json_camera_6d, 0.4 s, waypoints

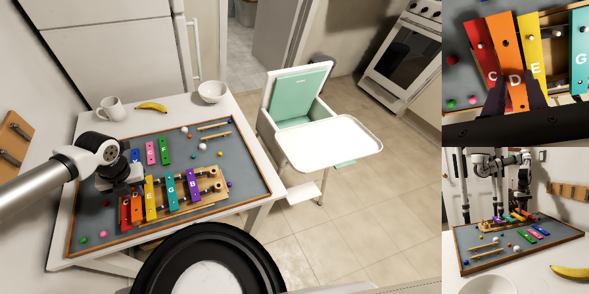R -264 142 584, 0 62 78, 95 -24 19, 27. Base. Camera 645, 0 -62 -79
{"arm": {"position": [-0.264, 0.142, 0.584], "rotation": [-0.304, -0.747, 0.591, 0.953, -0.236, 0.192], "gripper": 0.027}, "base": [0.000, 0.000, 0.000]}

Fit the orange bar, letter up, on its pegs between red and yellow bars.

{"arm": {"position": [-0.266, 0.146, 0.584], "rotation": [-0.304, -0.747, 0.591, 0.953, -0.235, 0.193], "gripper": 0.000}, "base": [0.000, 0.000, 0.000]}
